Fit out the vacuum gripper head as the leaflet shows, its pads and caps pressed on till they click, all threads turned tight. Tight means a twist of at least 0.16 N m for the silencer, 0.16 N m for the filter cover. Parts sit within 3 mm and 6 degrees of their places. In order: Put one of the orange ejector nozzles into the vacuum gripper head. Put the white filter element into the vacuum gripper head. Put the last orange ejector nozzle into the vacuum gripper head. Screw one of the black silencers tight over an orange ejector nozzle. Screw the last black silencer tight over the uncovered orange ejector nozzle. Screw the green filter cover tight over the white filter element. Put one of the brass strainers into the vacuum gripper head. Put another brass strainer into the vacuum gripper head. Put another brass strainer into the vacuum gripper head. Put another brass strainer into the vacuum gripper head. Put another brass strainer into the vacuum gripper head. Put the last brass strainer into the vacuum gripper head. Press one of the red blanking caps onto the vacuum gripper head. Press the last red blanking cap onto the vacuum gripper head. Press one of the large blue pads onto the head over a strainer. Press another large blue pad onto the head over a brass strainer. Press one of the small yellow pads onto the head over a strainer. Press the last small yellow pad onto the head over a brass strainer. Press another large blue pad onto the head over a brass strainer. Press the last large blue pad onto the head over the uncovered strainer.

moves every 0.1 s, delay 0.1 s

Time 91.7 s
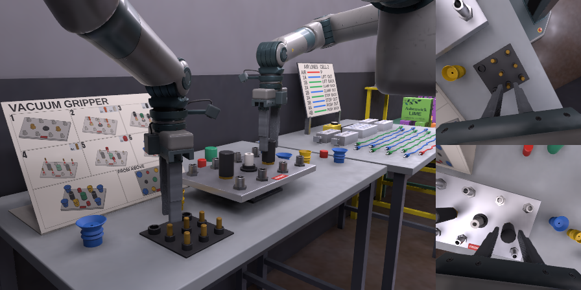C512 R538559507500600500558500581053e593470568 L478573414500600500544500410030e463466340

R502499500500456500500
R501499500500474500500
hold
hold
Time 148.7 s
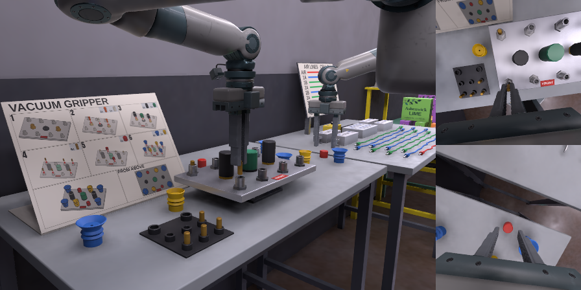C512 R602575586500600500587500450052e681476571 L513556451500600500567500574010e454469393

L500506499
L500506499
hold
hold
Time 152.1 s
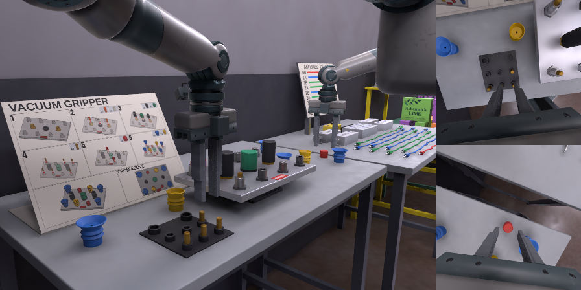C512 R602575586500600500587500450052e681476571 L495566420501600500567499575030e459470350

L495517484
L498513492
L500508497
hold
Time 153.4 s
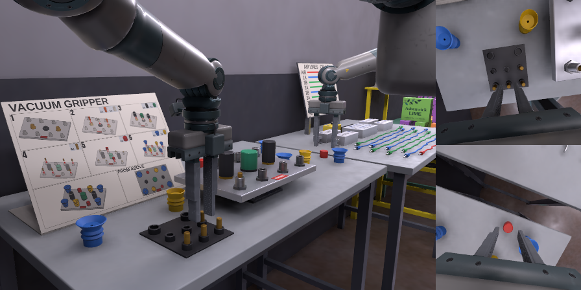C512 R602575586500600500587500450052e681477571 L493573414500600500567500575030e462472342

L500503500
L500507501
L500511501
L499512500
L499511499
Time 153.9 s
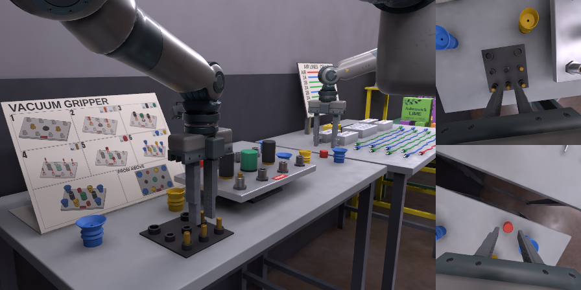C512 R602575586500600500587500450052e681477571 L493575415500600500567500575030e462473344

L500508499
L501505499
hold
hold
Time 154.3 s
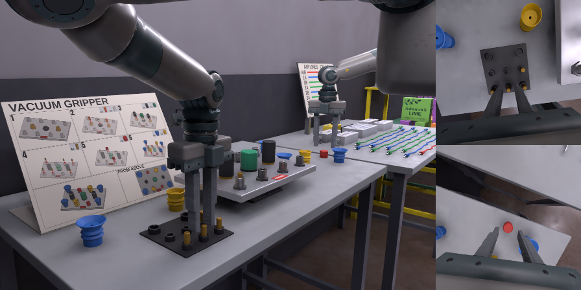C512 R602575586500600500587500450052e681477571 L493578415500600500567500575030e462475344

hold
L500500499500500500470
hold
hold
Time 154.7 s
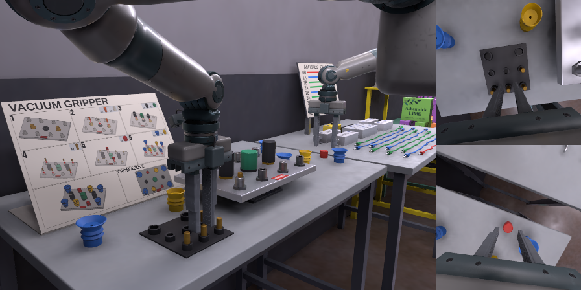C512 R602575586500600500587500450052e681477571 L493578415500600500567500575013e462475344

hold
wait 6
L500495499
L500490499
L501485499
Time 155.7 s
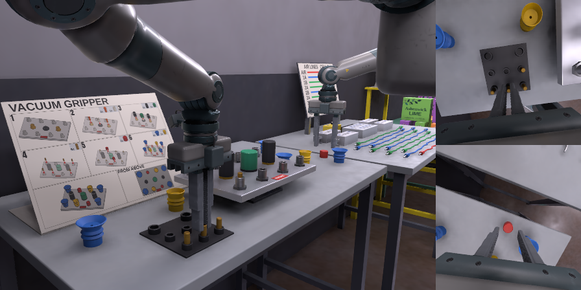C512 R602575586500600500587500450052e681477571 L493578415500600500567500575010e462475344

L502481500
L504478506
L506475515
L510473525e488489531
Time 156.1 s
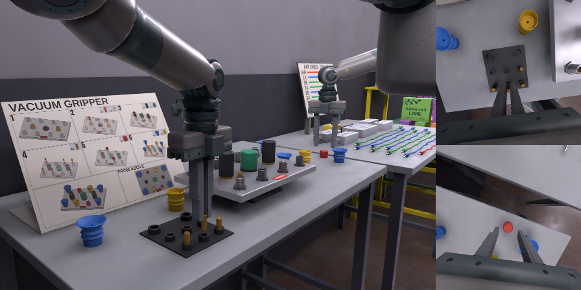C512 R602575586500600500587500450052e681477571 L493572415500600500567500575010e462473343

L513472533
L517471539
L522471543
L527472545
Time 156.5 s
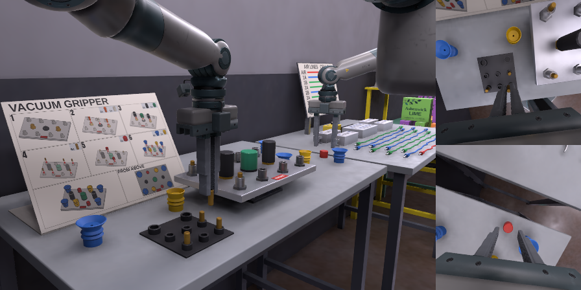C512 R602575586500600500587500450052e681477571 L496564424500600500567500575010e457469356

L531473547
L535477547e495490575
L537480547
L538486546
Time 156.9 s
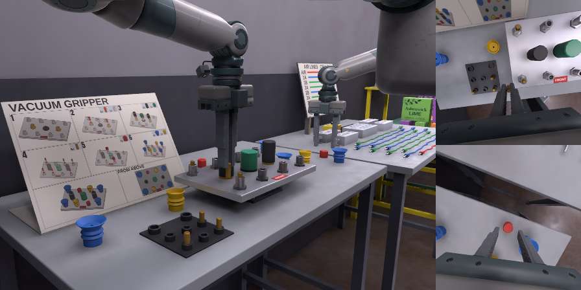C512 R602575586500600500587500450052e681477571 L507553443500600500567500575010e453466381

L538491543
L536497539
L532502533
L526506526
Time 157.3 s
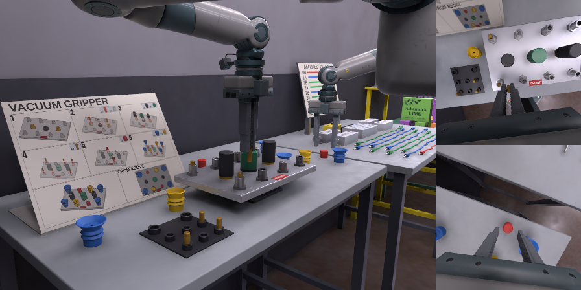C512 R602575586500600500587500450052e681477571 L520549460500600499567501575010e456466407

L519509519e511507531
L511511510
L505512504
L502510499
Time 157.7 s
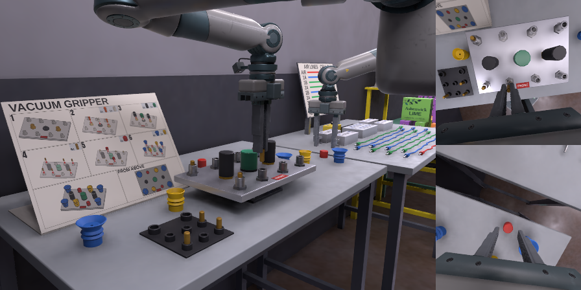C512 R602575586500600500587500450052e681476571 L528552468500600499567500575010e460468420

L500507499
hold
L500501499
hold
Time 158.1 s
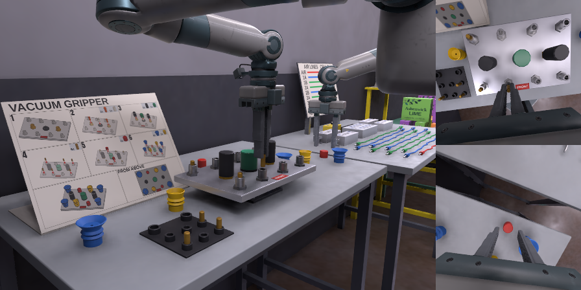C512 R602575586500600500587500450052e681476571 L528555468500600500567500575010e460471420

hold
L500500498
L499501498
L499503498
L500504499
L500505499
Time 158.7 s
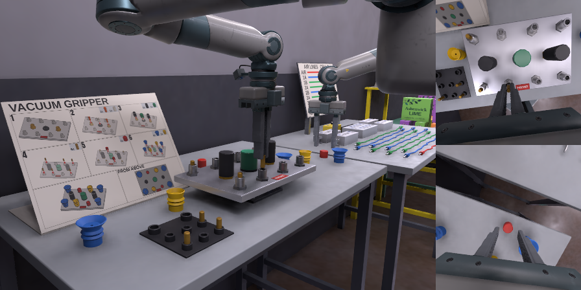C512 R602575586500600500587500450052e681476571 L528556468500600500567500575010e460471420

L500505499
L500504498
hold
hold
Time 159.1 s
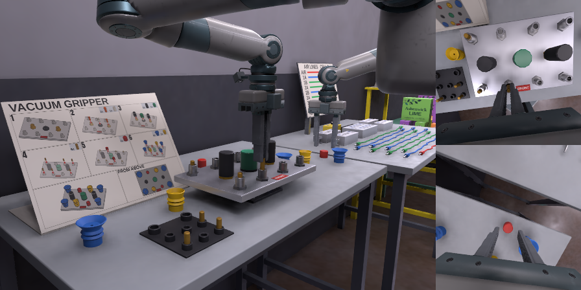C512 R602575586500600500587500450052e681476571 L528558468500600500567500575010e460473420

hold
L501504499
L501508499
L501511499
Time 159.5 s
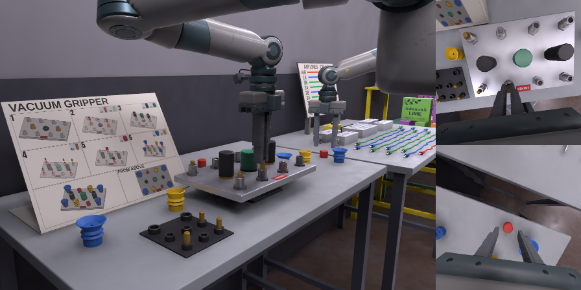C512 R602575586500600500587500450052e681476571 L528559468500600500567500575010e460473420

L500510499
L500507498
L500504498
hold
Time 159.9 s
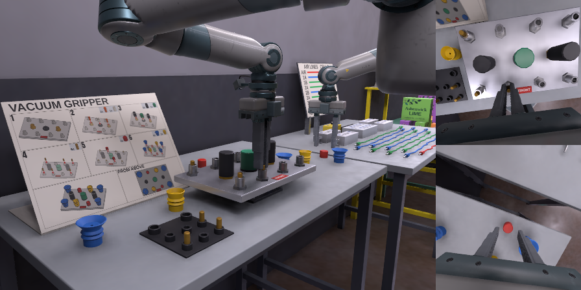C512 R602575586500600500587500450052e681476571 L528562468500600500567500575010e461476420

hold
L500501499500501500516
hold
hold
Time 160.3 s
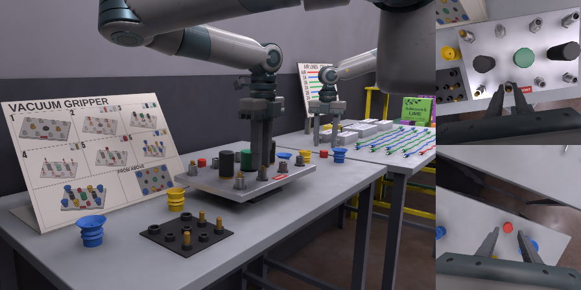C512 R602575586500600500587500450052e681476571 L528563468500600500567500574026e461476420

hold
L500498498
L500494498
L500491498
L500490499
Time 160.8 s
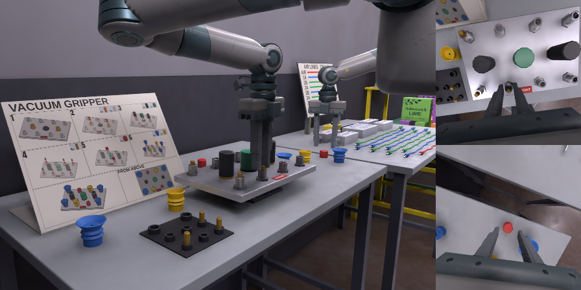C512 R602575586500600500587500450052e681476571 L528562468500600500567500574026e461476420

L500491498
L495488493
L488485486
L480485477
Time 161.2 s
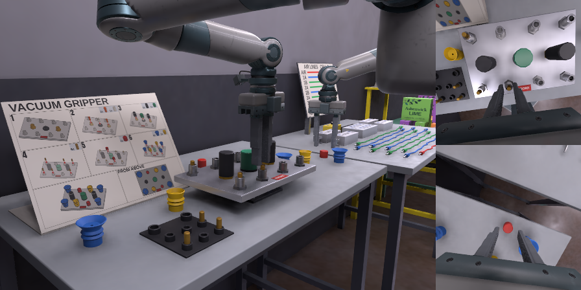C512 R602575586500600500587500450052e681476571 L528559468500600500567500574026e460474419

L474488468500499500504e486485456
L470493461
L467498456500500500500
L467505453
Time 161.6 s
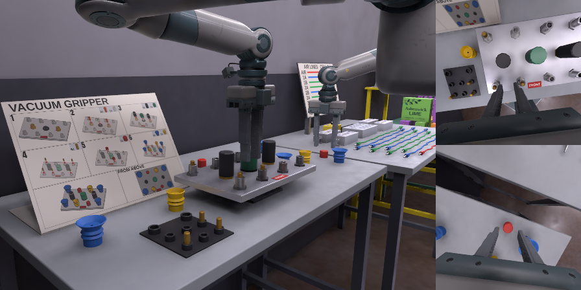C512 R602575586500600500587500450052e681477571 L519555458500600500567500574030e456469405

L467511452
L469518452e500504432
L473522453e503504435
L478525456
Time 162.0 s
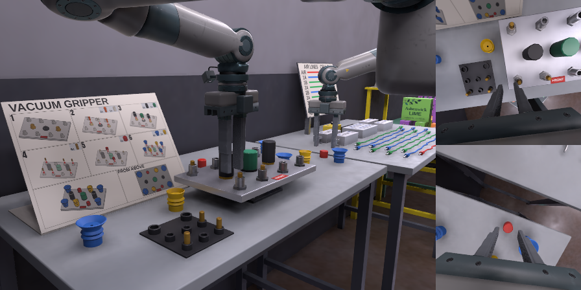C512 R602575586500600500587500450052e681476571 L508558441500600500567499574030e454469379

L484525460
L490524467
L495521474
L498517484
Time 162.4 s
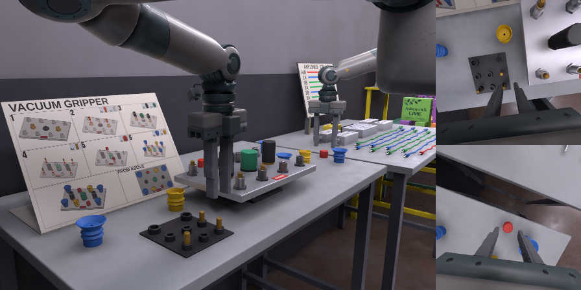C512 R602575586500600500587500450052e681476571 L501567427501600500567499574030e457472360

L499513492
L500508497
hold
hold
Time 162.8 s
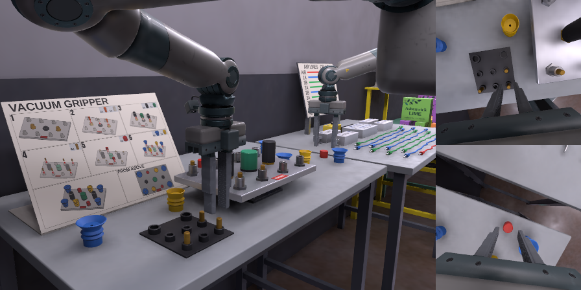C512 R602575586500600500587500450052e681476571 L501572423500600500567500574030e458475356

hold
L501503498
L501507498
L501511498
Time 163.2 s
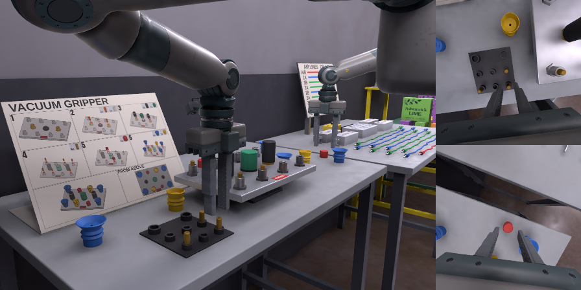C512 R602575586500600500587500450052e681476571 L501573423500600500567500574030e458475356

L501512498
L501511498
L501508499
L501505499
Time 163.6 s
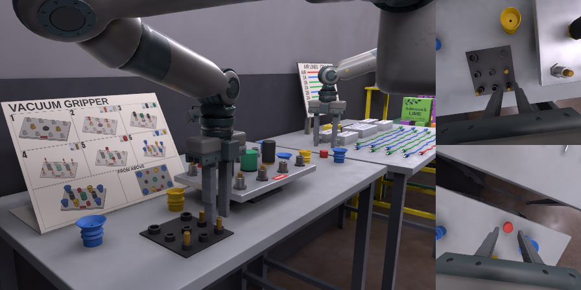C512 R602575586500600500587500450052e681476571 L501577423500600500567500574030e458478357

hold
hold
hold
L500500499500500500470
hold
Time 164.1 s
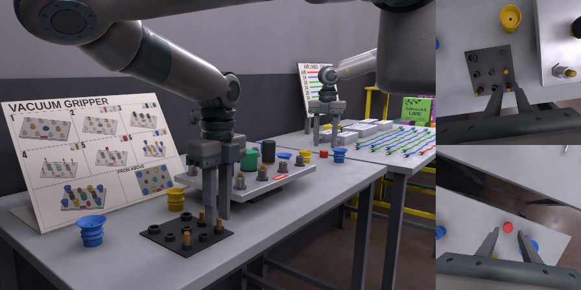C512 R602575586500600500587500450052e681476571 L501578423500600500567500574030e458478357

hold
hold
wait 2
L500495499
L500490499
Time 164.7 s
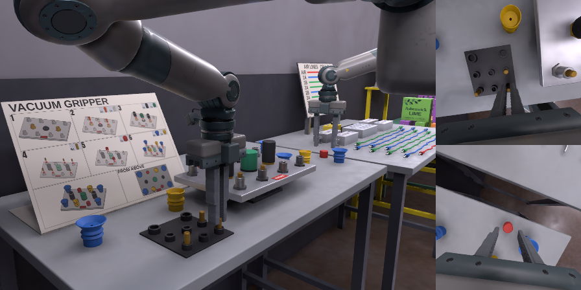C512 R602575586500600500587500450052e681476571 L501578423500600500567500574010e458478357

L501484499
L501481500e498488501
L502477507
L502474516
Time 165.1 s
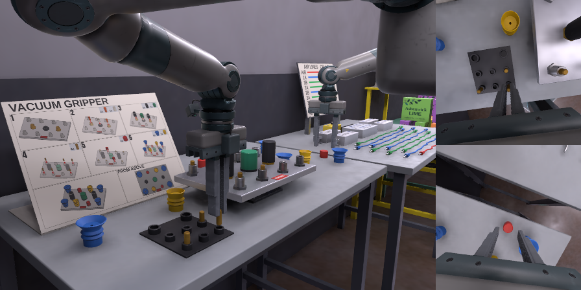C512 R602575586500600500587500450052e681476571 L501573423500600500567500574010e458476356

L505470526
L509468532
L515466538
L520465541e493484557
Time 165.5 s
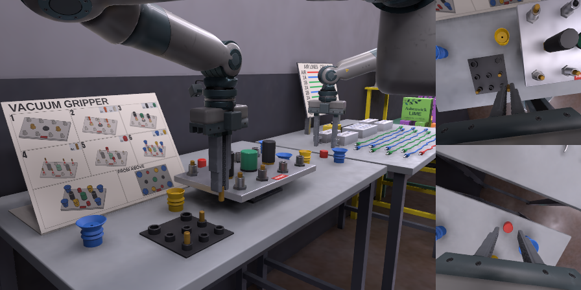C512 R602575586500600500587500450052e681477571 L503563432500600500567500574010e456471365

L527466544e495482565
L532469545e501483573
L537474547e505485577
L540479547
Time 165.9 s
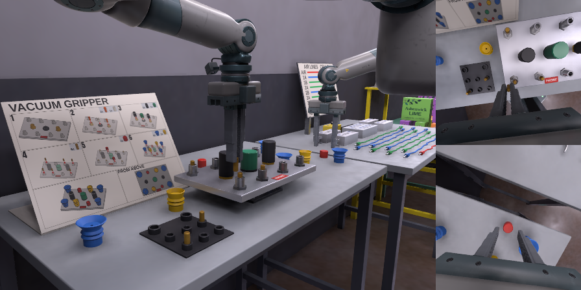C512 R602575586500600500587500450052e681477571 L512551449500600499567500574010e453465387

L543484548
L544488547
L545493548501500500500
L545497547
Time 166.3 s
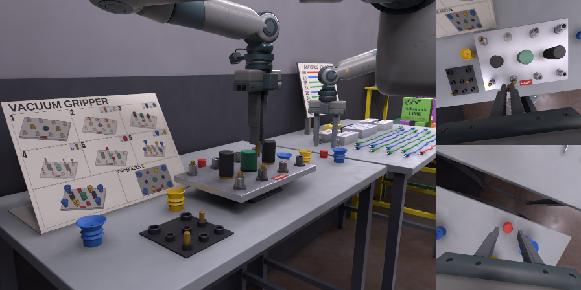C512 R602575586500600500587500450052e681477571 L525546464500600499567501574010e458462415

L546500547
L545502547e534505560
L544504546e537505556
L541506543
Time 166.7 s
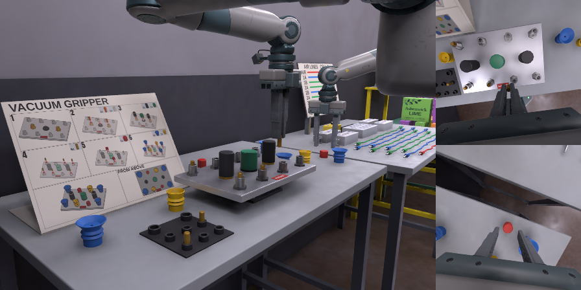C512 R602575586500600500587500450052e681477571 L543546484500600499567501574010e469464440

L538508539
L533510534
L526511526
L518512519
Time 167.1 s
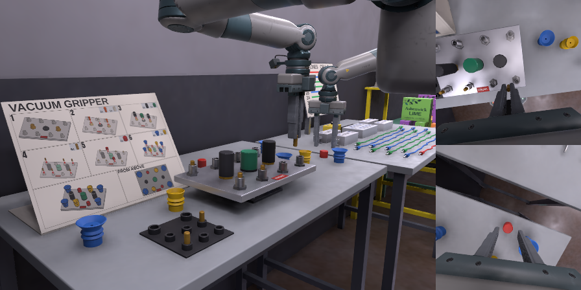C512 R603575586500600500587500450052e681476571 L556549498500600499567501574010e482467456

L510513510
L504513504
L501510500
L500507499
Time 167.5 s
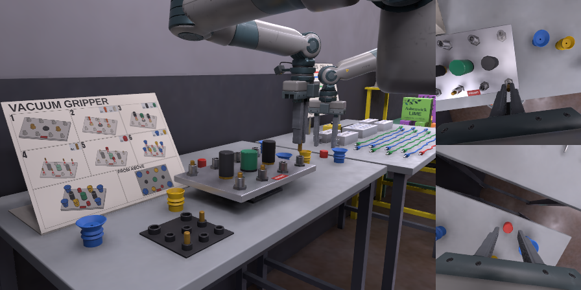C512 R602575586500600500587500450052e681476571 L559554503500600500567500574010e487471461

hold
hold
hold
L501500497
L501501497
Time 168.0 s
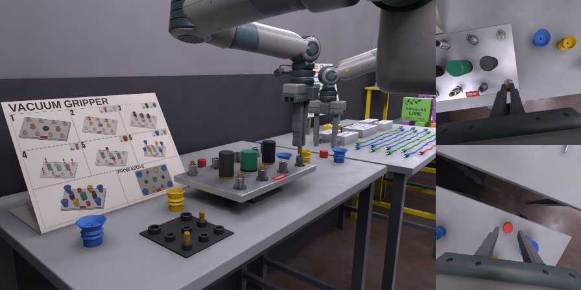C512 R602575586500600500587500450052e681476571 L559555503500600500567500574010e487472461

L501503497
L501504498
L500505498
L500505498
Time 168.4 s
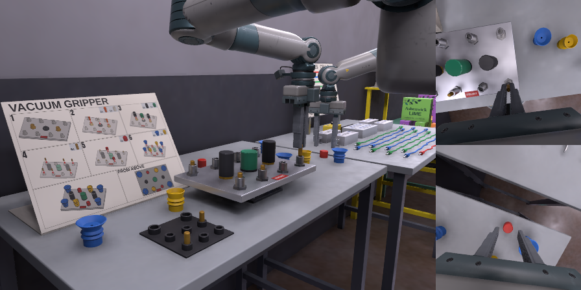C512 R602575586500600500587500450052e681476571 L559557502500600500567500574010e487473461

L500504498
hold
hold
L500499499
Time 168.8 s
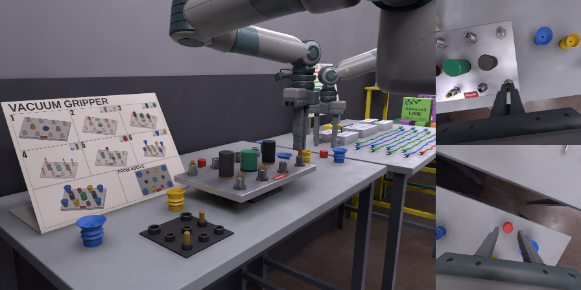C512 R602575586500600500587500450052e681476571 L559558502500600500567500574010e487474461

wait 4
L500498498
hold
hold
hold
L500503499
L500508499
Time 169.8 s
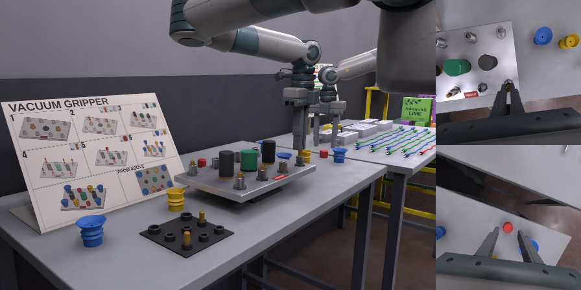C512 R602575586500600500587500450052e681476571 L559558502500600500567500574010e487474461

L500511499
L500510499
L500507498
L501504498
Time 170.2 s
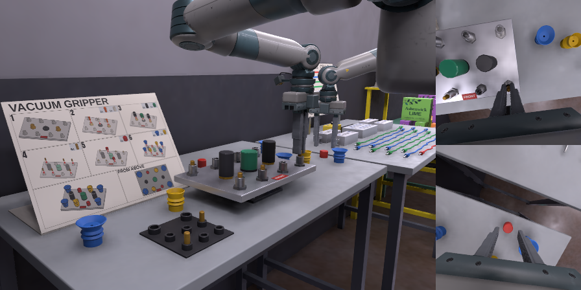C512 R602575586500600500587500450052e681476571 L559561502500600500567500574010e487477461

hold
hold
L500500499500500500516
Le500497501
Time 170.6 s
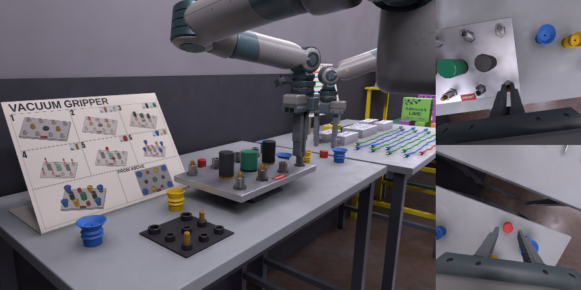C512 R602575586500600500587500450052e681476571 L559563502500600500567500574010e488477461

hold
hold
L500498498
L500494498
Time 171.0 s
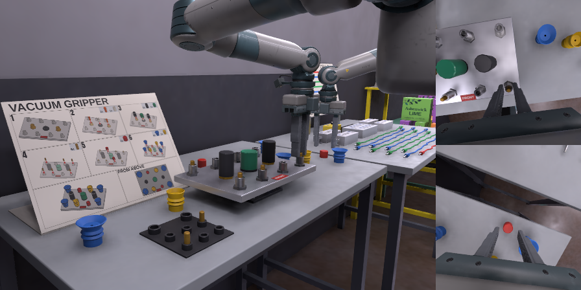C512 R602575586500600500587500450052e681476571 L559563502500600500567500574026e488476461

L500491498
L500490499
L499490498
L493487492
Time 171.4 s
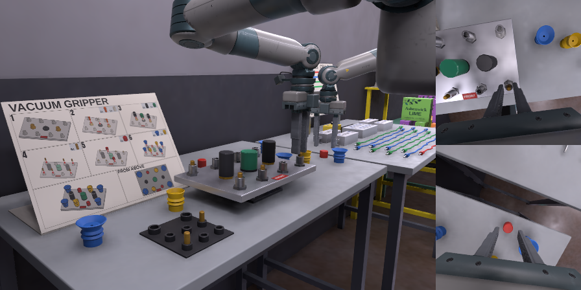C512 R602575586500600500587500450052e681476571 L559560502500600500567500574026e487475461

L486484484
L476483474
L469485466500500500504
L463489458
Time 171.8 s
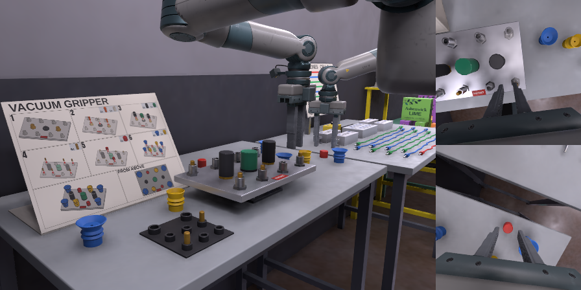C512 R602575586500600500587500450052e681476571 L555556498500600500567500574026e483472457

L459492454e464489454
L457495450
L457497449
L457499449
